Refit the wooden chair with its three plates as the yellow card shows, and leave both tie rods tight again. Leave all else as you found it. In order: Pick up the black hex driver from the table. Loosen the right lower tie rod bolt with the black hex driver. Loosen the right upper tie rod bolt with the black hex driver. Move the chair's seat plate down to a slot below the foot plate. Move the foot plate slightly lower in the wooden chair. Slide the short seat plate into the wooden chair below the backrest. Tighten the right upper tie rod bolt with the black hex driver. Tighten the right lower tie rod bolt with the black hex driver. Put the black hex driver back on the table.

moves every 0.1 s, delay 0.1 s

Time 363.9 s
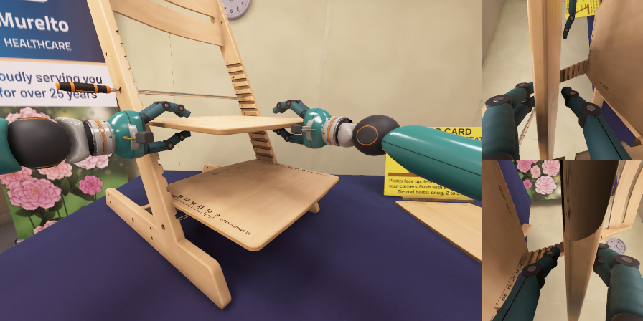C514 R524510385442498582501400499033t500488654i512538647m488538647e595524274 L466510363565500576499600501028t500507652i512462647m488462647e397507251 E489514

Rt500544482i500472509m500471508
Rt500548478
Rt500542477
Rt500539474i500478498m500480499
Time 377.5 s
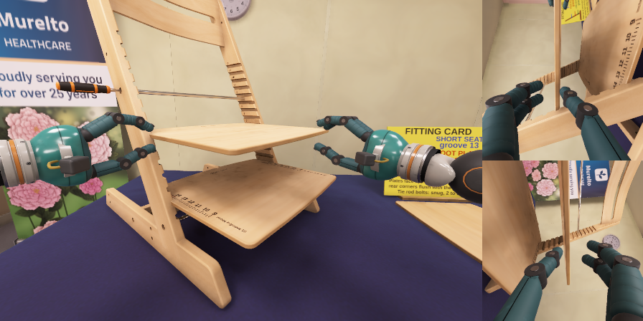C514 R545519358443496582504400498032t500492653i512544649m488538647e616530247 L454516341565501576496600502025t500504652i512462647m488462647e382511231 E489514

hold
hold
R500500500
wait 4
E496501
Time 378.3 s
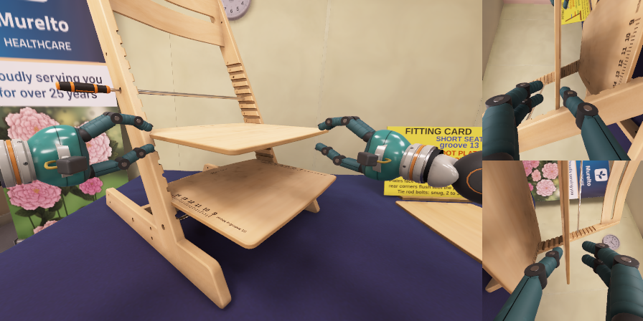C514 R545519358442496582504400498029t500492653i512538647m488538647e617530246 L454516341565501576496600502025t500504652i512462647m488462647e382511230 E489514

E477505
E446512
E414518
E394522
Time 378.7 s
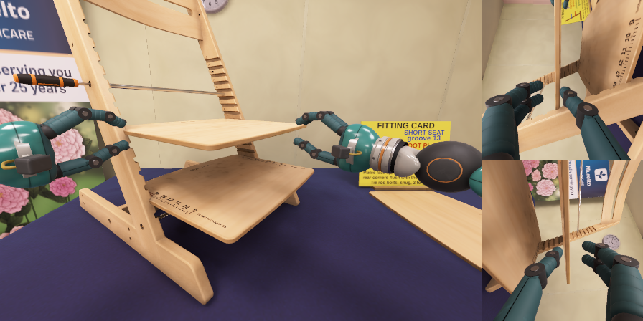C516 R528518363432496573505400498029t500492653i512538647m488538647e613529262 L439515334554501584496600502025t500504652i512462647m488462647e382510214 E482516

E394522
E414518
E447511
hold
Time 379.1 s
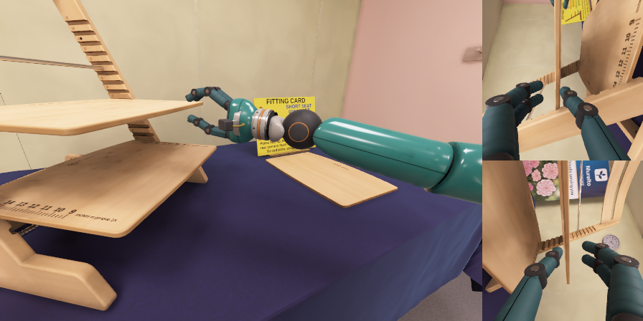C521 R469516362408496539505400500029t500492653i512538647m488538647e588527305 L400513299514501599495600500025t500504652i512462647m488462647e397508167 E457521

hold
hold
hold
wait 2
R505500498 L499500494
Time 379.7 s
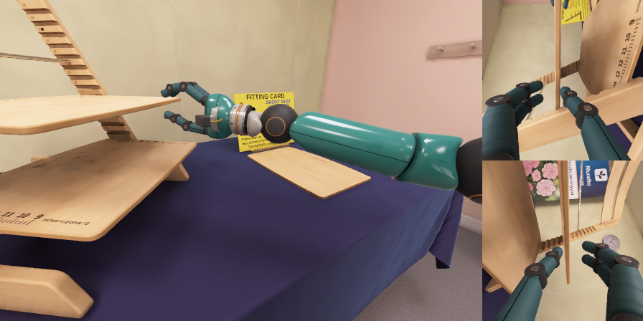C522 R461516360406496534505400501029t500492653i512538647m488538647e584527310 L396513294509501600496600500025t500504652i512462647m488462647e401508161 E454522

R512501495 L499500487
R523501493 L498500477
R532501492500501500500 L497499467
R540500493500504500500e529507473 L496499458
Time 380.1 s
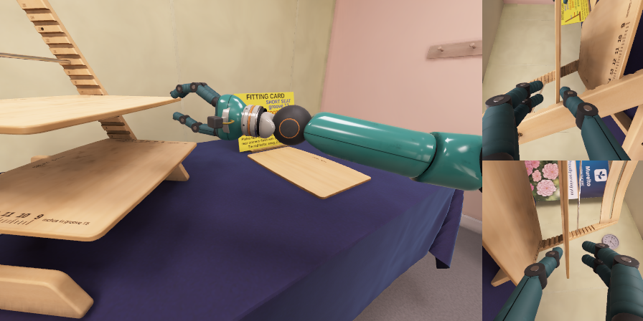C522 R469516358406496534505400501029t500492653i512538647m488538647e590526308 L395513286509501600496600499025t500504652i512462647m488462647e402507156 E454522

R545499495500508500500e527515463 L496499454
R547498500501511500500e522518458 L496500452
R547497505501513500500 L496500454
R543497507500513501500 L496499459e517499465
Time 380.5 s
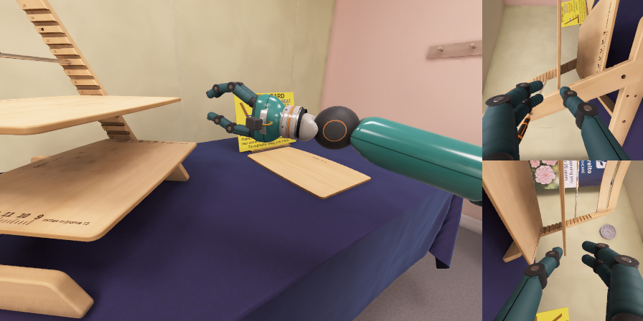C522 R489516358411496546504400500029t500492653i512538647m488538647e602531294 L394513266509501600495600499025t500504652i512462647m488462647e406506138 E454522

R536499506500511500500 L497500466
R525499505500508500500 L497500475
R516499503500505500500 L498499484
R507499502500503501500 L499500493
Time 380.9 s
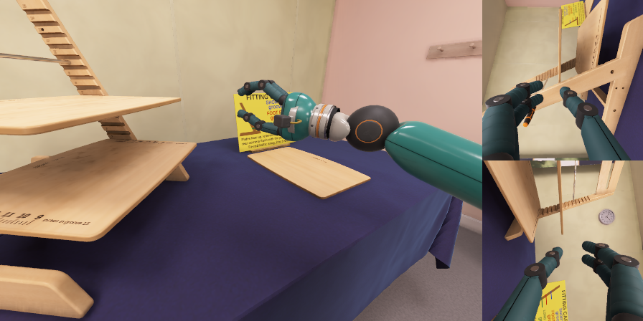C522 R503515360419496558504400499029t500492653i512538647m488538647e605536280 L392512253509501600496600499025t500504652i512462647m488462647e412505125 E454522

R502500501
R500500500500500500500
hold
hold
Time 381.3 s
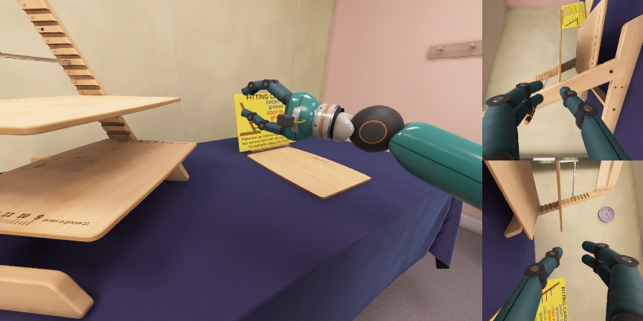C522 R504515361420496560505400499029t500492653i512538647m488538647e605537278 L392512252509501600495600500025t500504652i512462647m488462647e413505123 E454522

B499499501
B498497502
B497494504
B496491506
B495488507
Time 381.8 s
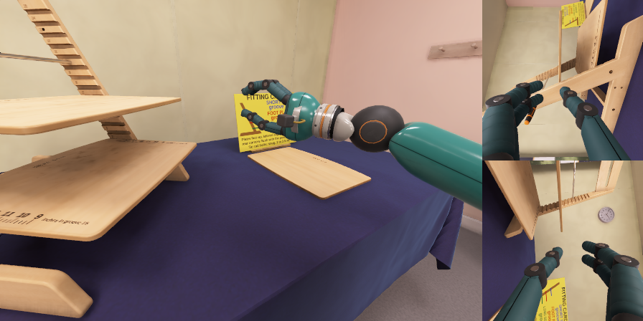C522 R504515361420496560505400499029t500492653i512538647m488538647e605537278 L392512252509501600496600500025t500504652i512462647m488462647e414505124 E454522

B493486508
B492483510
B491481512
B490479513
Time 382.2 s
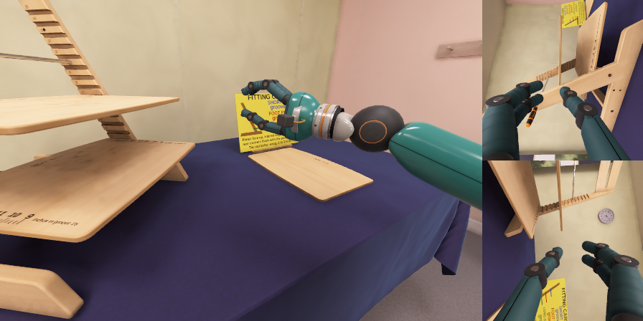C522 R504515361420496560505400499029t500492653i512538647m488538647e605537278 L392512252509501600496600500025t500504652i512462647m488462647e414505124 E454522

B489477514
B488475516
B487473517
B487471518
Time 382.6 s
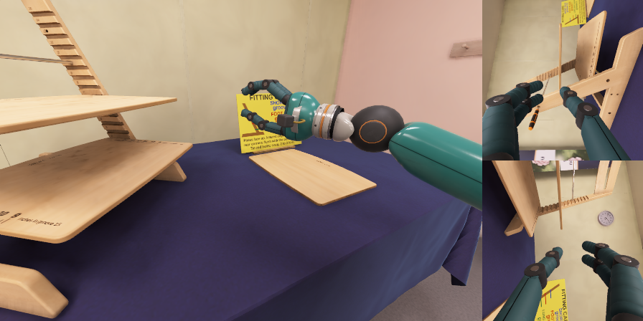C522 R504515361420496560505400499029t500492653i512538647m488538647e605537278 L392512252509501600496600500025t500504652i512462647m488462647e414505124 E454522

B486469519
B485467520
B484466521
B484465522
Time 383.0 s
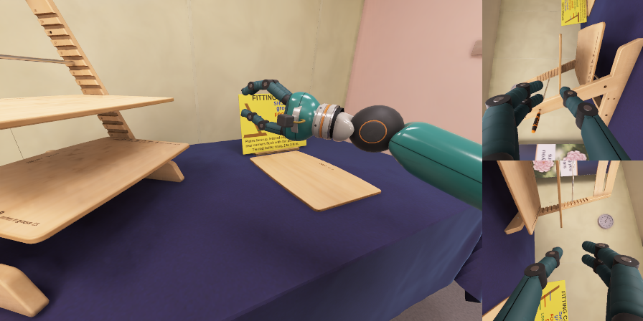C522 R504515361420496560505400499029t500492653i512538647m488538647e605537278 L392512252509501600496600500025t500504652i512462647m488462647e414505124 E454522

B483463523
B482462523
B482462523
B482461524
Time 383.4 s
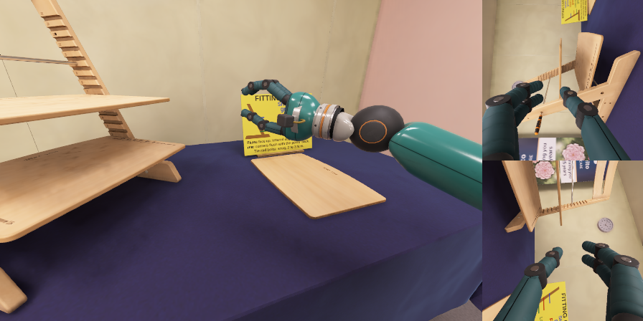C522 R504515361420496560505400499029t500492653i512538647m488538647e605537278 L392512252509501600496600500025t500504652i512462647m488462647e414505124 E454522

B482460525
B482460525
B482460524
B482460524
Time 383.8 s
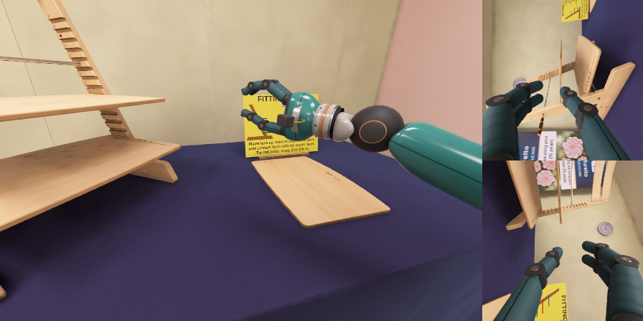C522 R504515361420496560505400499029t500492653i512538647m488538647e605537278 L392512252509501600496600500025t500504652i512462647m488462647e413505124 E454522

B482460525
B482461525
B482461524
B482462523
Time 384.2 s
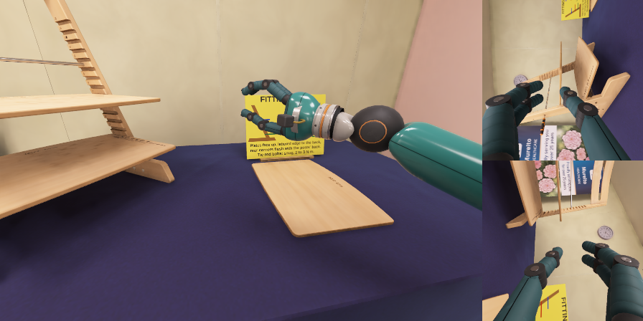C522 R504515361420496560505400499029t500492653i512538647m488538647e605537278 L392512252509501600495600500025t500504652i512462647m488462647e413505123 E454522

B482463523
B483464522
B484465522
B485466521
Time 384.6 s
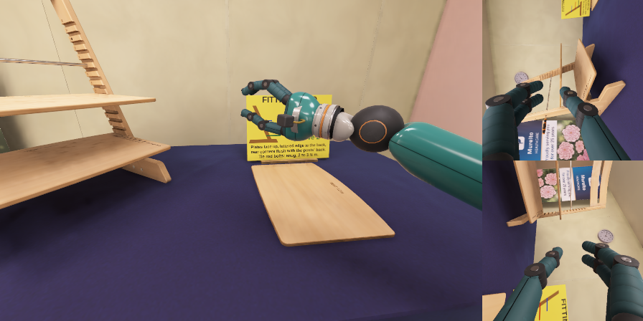C522 R504515361420496560505400499029t500492653i512538647m488538647e605537278 L392512252509501600495600500025t500504652i512462647m488462647e413505124 E454522

B485468520
B486469519
B487471518
B487473516
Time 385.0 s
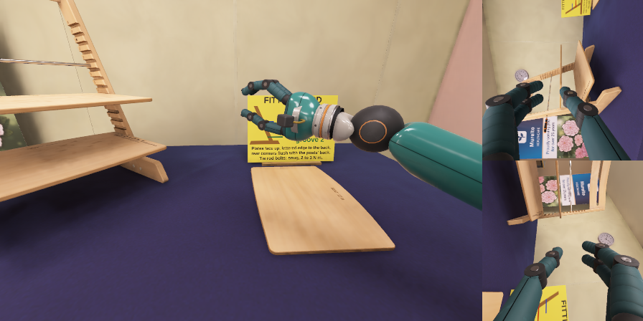C522 R504515361420496560505400499029t500492653i512538647m488538647e605537278 L392512252509501600495600500025t500504652i512462647m488462647e413505124 E454522

B488475515
B489478514
B490480513
B492482511
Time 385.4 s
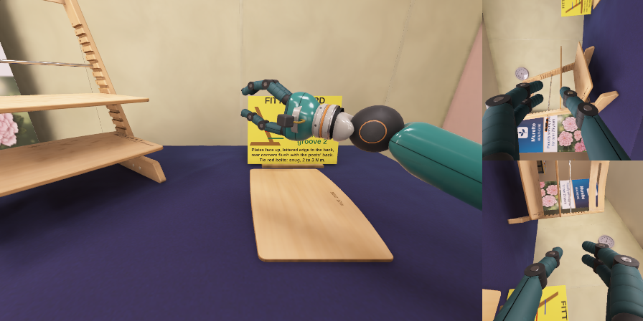C522 R504515361420496560505400499029t500492653i512538647m488538647e605537278 L392512252509501600495600500025t500504652i512462647m488462647e413505123 E454522

B493484510
B494486508
B495489507
B496492505
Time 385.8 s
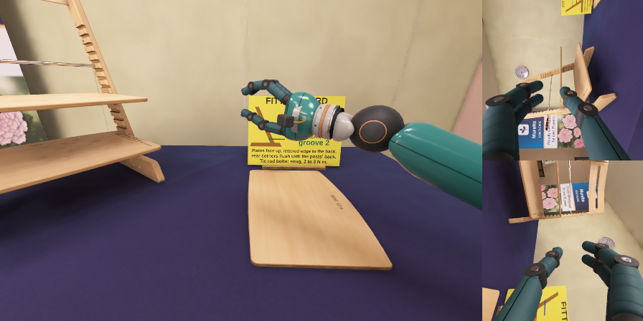C522 R504515361420496560505400499029t500492653i512538647m488538647e605537278 L392512252509501600495600500025t500504652i512462647m488462647e413505123 E454522

R499500500 B497495503
B498497502
hold
hold
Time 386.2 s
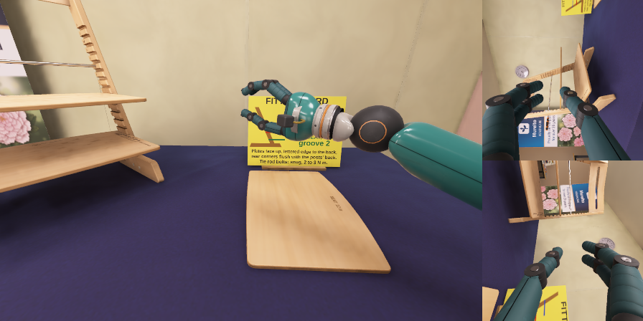C522 R504515361420496560505400499029t500492653i512538647m488538647e605537278 L392512252509501600495600500025t500504652i512462647m488462647e413505124 E454522

hold
R500504500 L500504500
R500514500499500499500e504501502 L500515500499500499500e496503500
R500525500498500498500e507506503 L500526500498500498500e492507500
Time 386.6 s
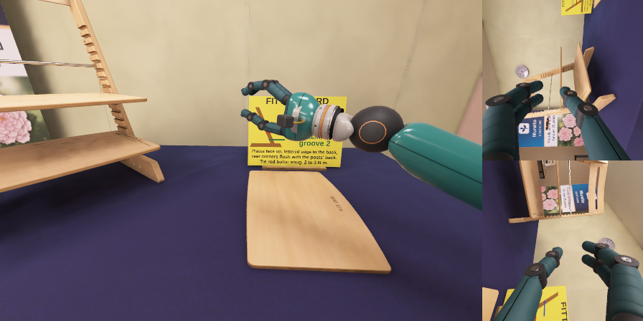C522 R504515361420496560505400499029t500492653i512538647m488538647e605537278 L392513252509501600495600500025t500504652i512462647m488462647e414505124 E454522

R499531500e506512503 L500530501e492514500
R499523500e504514502 L500523500e494517500
R500518500e503515502 L500518500e495516499
R500516499501500501500e502516502 L500515500501500501500e495515499
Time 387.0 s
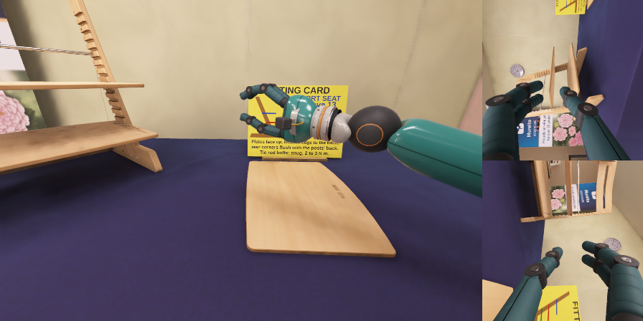C522 R504517361420499560502400501029t500492653i512538647m488538647e607530280 L392514252509503600498600497025t500504652i512462647m488462647e410499124 E454522

R500513500e502517502 L500512500e495514499
R500507500501500502500e501517503 L500507500502500501500e495511498
R500500500502500502500e501511503 L500500500502500502500e496504499
R500496500e500504502
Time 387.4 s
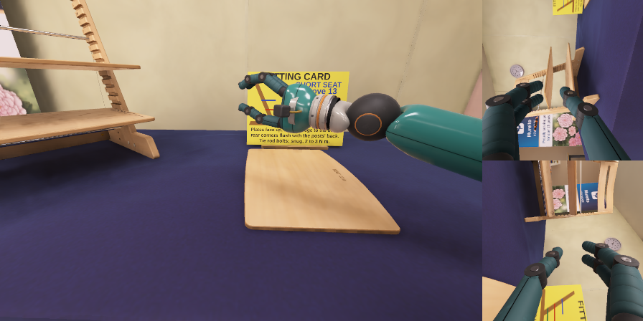C522 R503510362420497560504400500029t500492653i512538647m488538647e607524282 L391508253509502600497600499025t500504652i512462647m488462647e407492124 E454522

R500498500
L500502500
hold
R500502500
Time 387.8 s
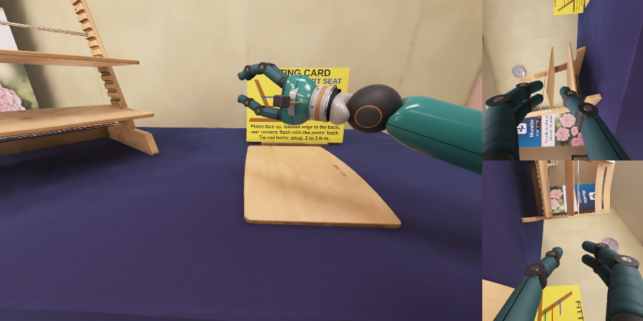C522 R502507362420495560505400499029t500492653i512538647m488538647e607524282 L391505253509501600495600500025t500504652i512462647m488462647e406490124 E454522

Rt500491502i500505501m500504501
Rt500471502i500512501m500515502
Rt500449498i500526502m500528502
Rt500444492i500527500m500530500
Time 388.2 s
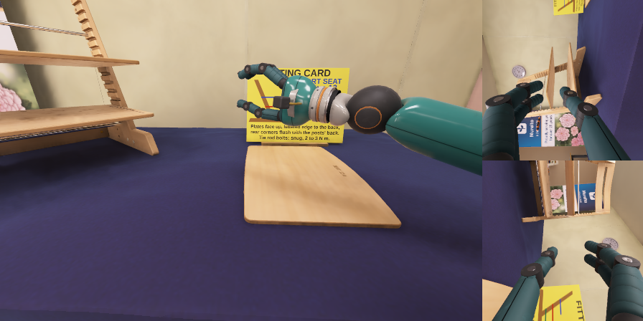C522 R502508362420495560505400499052t500476656i512545648m488546648e607524282 L391505253509501600495600500025t500504652i512462647m488462647e406491124 E454522

Rt500459491i500525498m500520499
Rm500512497
Rt500489495
hold
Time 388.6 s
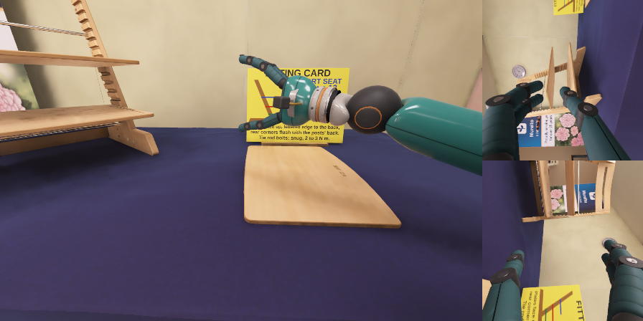C522 R502508362420495560505400499126t500428648i512572647m488571648e607524282 L391505253509501600495600500025t500504652i512462647m488462647e406491124 E454522

hold
Rt500499500 E500504
E500509
Rt500501500 E500509
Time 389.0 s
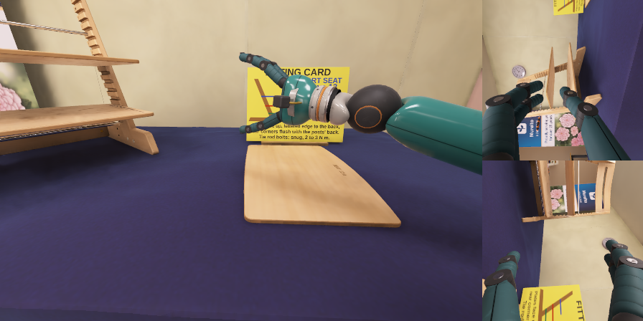C522 R502508362420495560505400499126t500424645i512573647m488574647e607524282 L391505253509501600495600500025t500504652i512462647m488462647e406490124 E454522

hold
hold
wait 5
R499501500499500500500
R497502501497499501500
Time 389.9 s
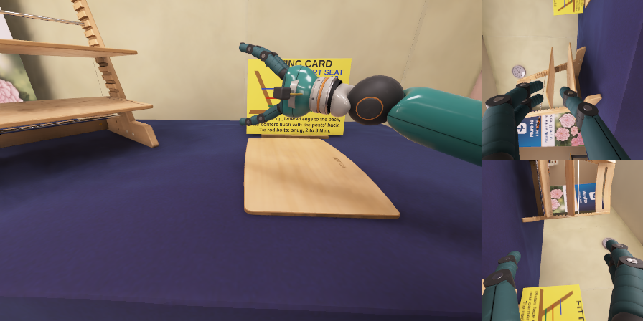C524 R502507362420495560505400499126t500425645i512573647m488574646e607523282 L391505253509501600495600500025t500504652i512462647m488462647e406490124 E454524

R494504501495498501500
R490507502492498502500
R486509503488497503500e496498515
R483512504485496503500e496494520
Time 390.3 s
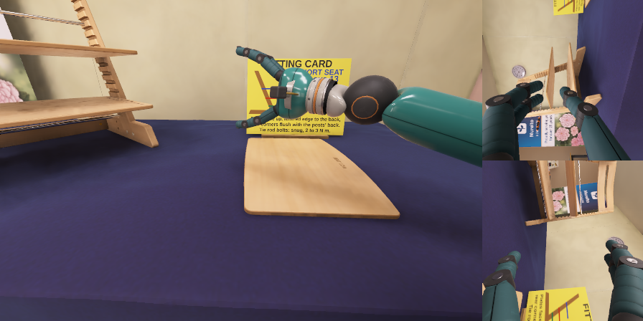C524 R500509363419499558507400507126t500425645i512573647m488574646e606524285 L391505253509501600495600500025t500504652i512462647m488462647e406490124 E454524

R481514505482496503500e494494522
R480517505479497503500e492494524
R478518506477498503500e492493527
R478519507476499503500e490490530
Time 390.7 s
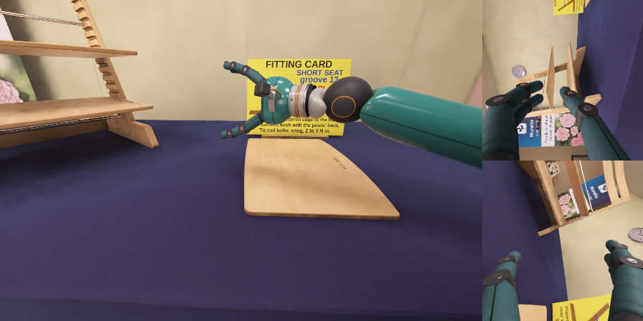C524 R492516364416509553510406533126t500425645i512573647m488574646e603522294 L391505253509501600495600500025t500504652i512462647m488462647e406490124 E454524

R479520508474501502500e489488531
R481520510473503500500e488486531
R484520512472505499500e487483532
R488519514472508499500e487480531
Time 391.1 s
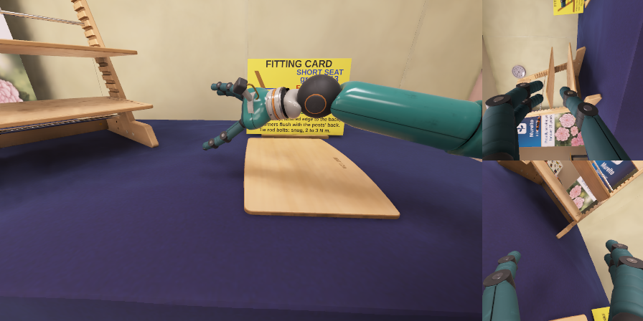C524 R482525368416526547514426566126t500425645i512573647m488574646e598517307 L391505253509501600495600500025t500504652i512462647m488462647e406490124 E454524

R492518517473511499500e487478530
R497515521474514498500e487476529
R502512524475517498500e487474527
R506508526478520499500e488472524
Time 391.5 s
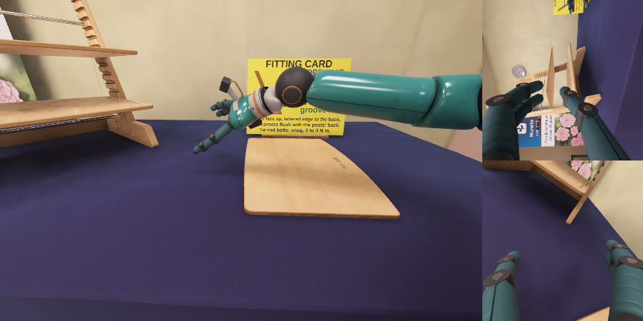C524 R479533375424547545525458587126t500425645i512573647m488574646e592507320 L391505253509501600495600500025t500504652i512462647m488462647e406490124 E454524

R511505528480522499500e488471522
R515501530482524499500e490472519
R518497531485525500500e491473516
R521494531488526501500e492473514
